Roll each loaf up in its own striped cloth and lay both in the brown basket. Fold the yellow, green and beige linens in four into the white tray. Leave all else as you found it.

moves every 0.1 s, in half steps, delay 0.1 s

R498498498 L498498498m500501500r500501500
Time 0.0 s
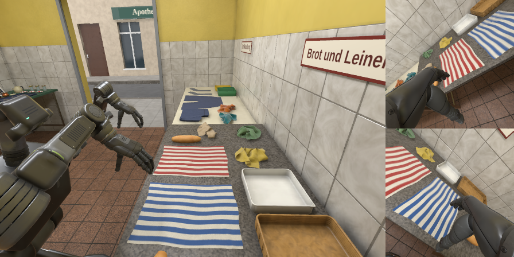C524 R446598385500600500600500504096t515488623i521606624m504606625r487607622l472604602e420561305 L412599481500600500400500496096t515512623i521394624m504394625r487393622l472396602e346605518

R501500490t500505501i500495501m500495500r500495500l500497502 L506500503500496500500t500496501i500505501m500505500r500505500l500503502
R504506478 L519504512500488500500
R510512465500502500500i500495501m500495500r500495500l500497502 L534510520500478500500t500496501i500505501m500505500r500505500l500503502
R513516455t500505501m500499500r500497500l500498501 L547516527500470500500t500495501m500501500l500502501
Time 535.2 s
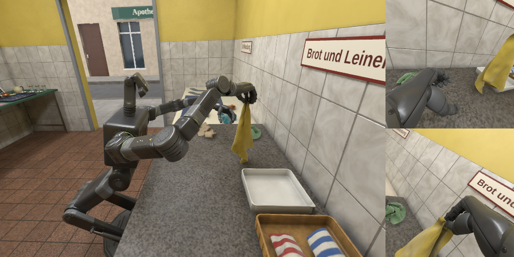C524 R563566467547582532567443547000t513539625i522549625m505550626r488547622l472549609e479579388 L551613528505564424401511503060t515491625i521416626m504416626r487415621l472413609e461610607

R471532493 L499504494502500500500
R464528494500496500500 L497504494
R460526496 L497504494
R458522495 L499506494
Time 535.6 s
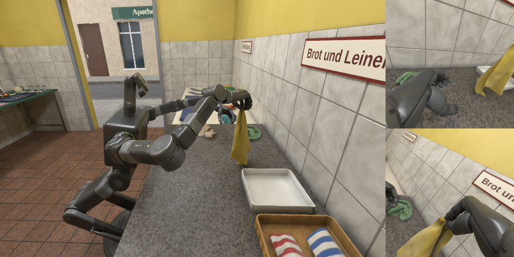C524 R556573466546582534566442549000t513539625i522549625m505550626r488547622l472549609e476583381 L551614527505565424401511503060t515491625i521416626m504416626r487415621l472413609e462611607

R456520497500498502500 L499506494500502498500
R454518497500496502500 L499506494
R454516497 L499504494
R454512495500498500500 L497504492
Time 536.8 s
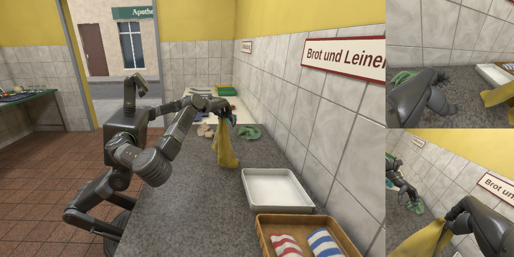C524 R535580465545582535564443551000t513539625i522549625m505550626r488547622l472549609e466587370 L551618524504566425401512505060t515491625i521416626m504416626r487415621l472413609e463611606

hold
hold
hold
hold
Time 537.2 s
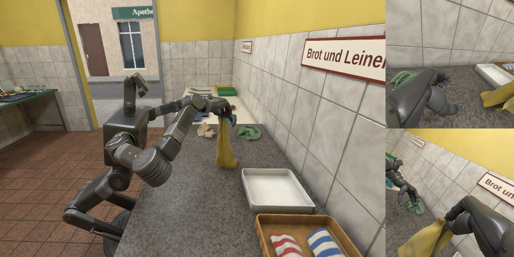C524 R535580465545582535564443551000t513539625i522549625m505550626r488547622l472549609e466587370 L551618524504566425401512505060t515491625i521416626m504416626r487415621l472413609e463611606

R498496502 L498496502
hold
hold
R498498500
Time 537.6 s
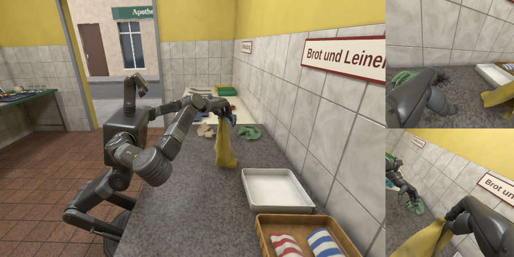C524 R535580465545582535564443551000t513539625i522549625m505550626r488547622l472549609e466587370 L551618524504566425401512505060t515491625i521416626m504416626r487415621l472413609e463611606

hold
hold
hold
hold
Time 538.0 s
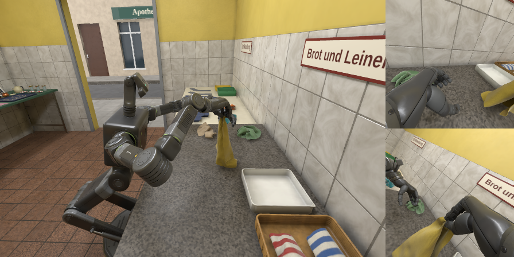C524 R535580465545582535564443551000t513539625i522549625m505550626r488547622l472549609e466587370 L551618524504566425401512505060t515491625i521416626m504416626r487415621l472413609e463611606

hold
hold
hold
hold
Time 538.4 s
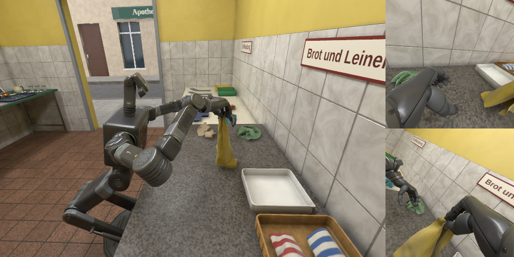C524 R535580465545582535564443551000t513539625i522549625m505550626r488547622l472549609e466587370 L551618524504566425401512505060t515491625i521416626m504416626r487415621l472413609e463611606

hold
hold
hold
hold
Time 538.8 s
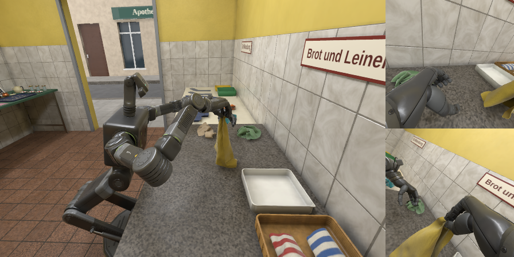C524 R535580465545582535564443551000t513539625i522549625m505550626r488547622l472549609e466587370 L551618524504566425401512505060t515491625i521416626m504416626r487415621l472413609e463611606

hold
hold
hold
hold
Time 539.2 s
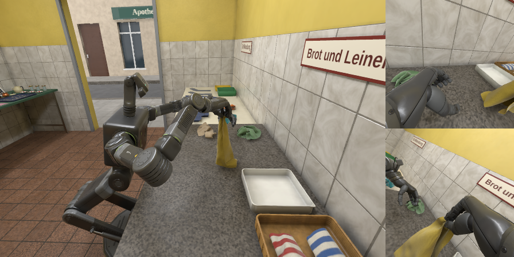C524 R535580465545582535564443551000t513539625i522549625m505550626r488547622l472549609e466587370 L551618524504566425401512505060t515491625i521416626m504416626r487415621l472413609e463611606

hold
hold
hold
hold
L483500490496498502500t500499500i500501500m500502500r500502500l500501500
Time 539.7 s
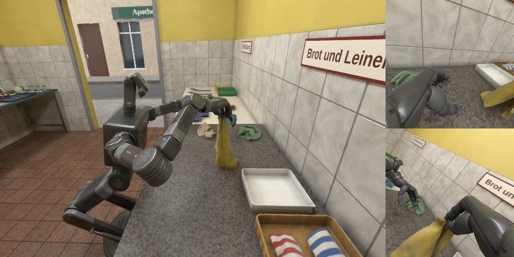C524 R535580465545582535564443551000t513539625i522549625m505550626r488547622l472549609e466587370 L551618524504566425401512505060t515491625i521416626m504416626r487415621l472413609e463611606

L466502478489498505500t500496500i500504500m500505500r500505500l500505500
L451504466483498506500m500505500
L442508457479496508500t500496500i500505500m500505500r500505500l500504500
L441512451477496508500t500496500i500505500m500505500r500505500l500504500
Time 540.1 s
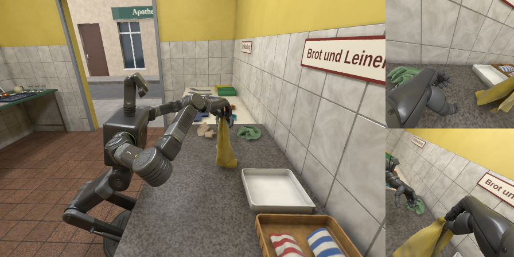C524 R535580465545582535564443551000t513539625i522549625m505550626r488547622l472549609e466587370 L543619519504559419400509502052t515487625i521419626m504421626r487420621l472418609e459613609

L446514446475496507500t500496500i500505500l500504500
L454516443475496509500t500496500
L460520439477496510500t500497499i500503499m500501499
L467520434481496506500t500491498i500506499m500502499
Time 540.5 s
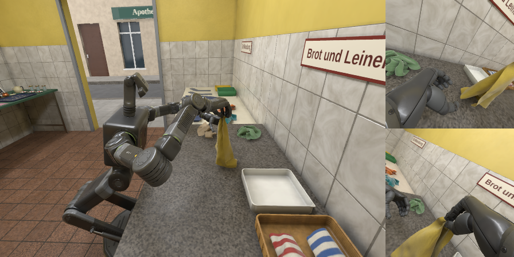C524 R535580465545582535564443551000t513539625i522549625m505550626r488547622l472549609e466587370 L533622507503544410400503498043t515483625i521424626m504425626r487424621l472422609e458619609

L475520431490498503500t500499500i500499500m500499500
L483522436496500502500i500498501e532534463
L488522442t500504501e530530463
L493518455i500499500e526526469
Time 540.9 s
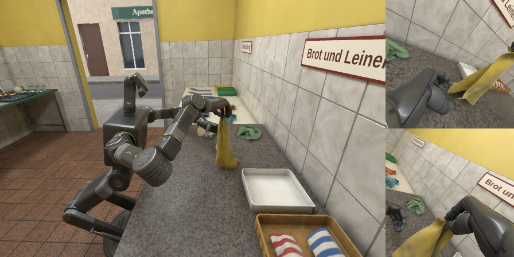C524 R535580465545582535564443551000t513539625i522549625m505550626r488547622l472549609e466587370 L529627492503538407400500496041t515481624i521425626m504424625r487424621l472422609e464627602

L498512468
L498506484
hold
hold
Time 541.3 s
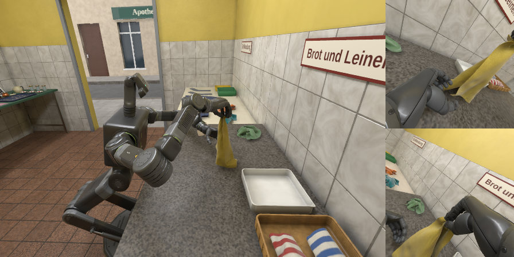C524 R535580465545582536564443551000t513539625i522549625m505550626r488547622l472549609e467587371 L528629486503538407400500496042t515482624i521425625m504424625r487424621l472422609e467630598

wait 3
L500498502
hold
hold
L498498500
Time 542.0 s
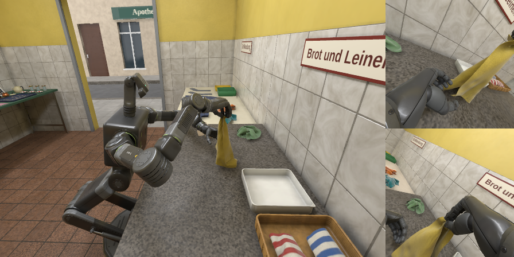C524 R535580465545582535564443551000t513539625i522549625m505550626r488547622l472549609e467587370 L528629487504538407400500496042t515482624i521425625m504424625r487424621l472422609e467629598

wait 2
L499502494
L498504486
L497506475
L497508470
L498510468
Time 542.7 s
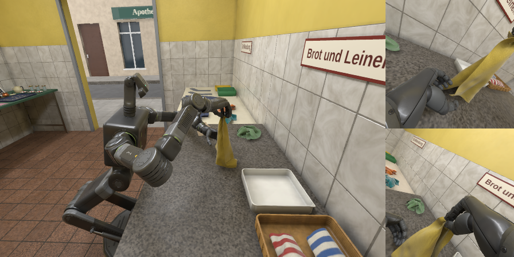C524 R535580465545582535564443551000t513539625i522549625m505550626r488547622l472549609e467587370 L528631483503538407400500496042t515482624i521425625m504424625r487424621l472422609e469632595

L497510470
L499508476
L498504484
L499500492
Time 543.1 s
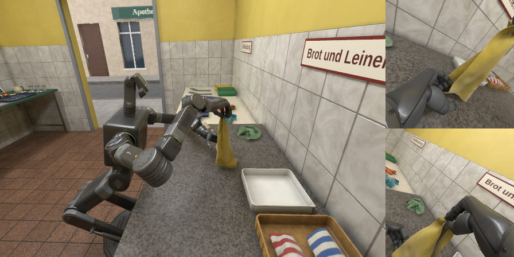C524 R535580465545582535564443551000t513539625i522549625m505550626r488547622l472549609e467587370 L529633477503538407400500496042t515482624i521425625m504424625r487424621l472422609e471636590

hold
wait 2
Lt500499500i500501500m500501500
Lt500495500i500505500m500505500r500505500l500504500
hold
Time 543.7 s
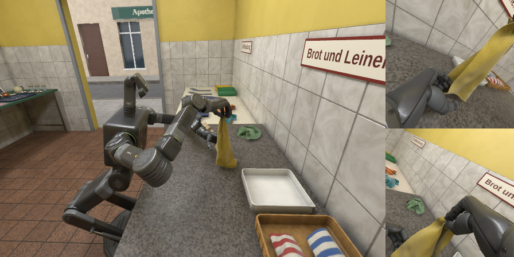C524 R535580465545582536564443551000t513539625i522549625m505550626r488547622l472549609e467587370 L529633476504538407400500496039t515480624i521426626m504426625r487425621l472423609e472636590

Lt500495500i500505500m500505500r500505500l500504500
Lt500496500i500505500m500505500r500504500l500505500
Lt500496500i500505500m500505500r500504500l500505500
Lt500496500i500506500m500505500r500504500l500505500
